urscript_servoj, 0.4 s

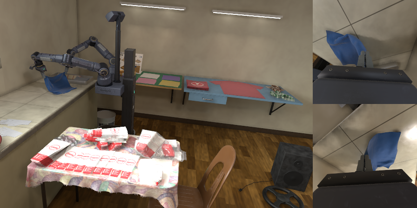R joints -5 53 39 88 -55 52 -1, 516 65 146, 20 24 -95, -89 44 -8, 2. L joints 26 63 49 41 -44 92 -113, 629 288 146, -7 -31 -95, 89 -45 8, 2. Torso joints 517. Base. Camera -667 2417 823, 7 -93 -36, -99 -11 8
servoj([-0.0876, 0.9198, 0.6749, 1.5321, -0.9557, 0.9141, -0.0091]) # right
rq_move(251) # right
servoj([0.4548, 1.0926, 0.8560, 0.7175, -0.7692, 1.6033, -1.9707]) # left
rq_move(251) # left
set_torso([0.517])
set_base([0.000, 0.000, 0.0000])

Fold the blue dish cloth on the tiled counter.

servoj([-0.0973, 0.9278, 0.6485, 1.5374, -0.9840, 0.8901, 0.0130]) # right
rq_move(255) # right
servoj([0.4636, 1.1025, 0.8591, 0.7306, -0.7678, 1.5654, -1.9760]) # left
rq_move(254) # left
set_base([0.000, 0.000, 0.0001])
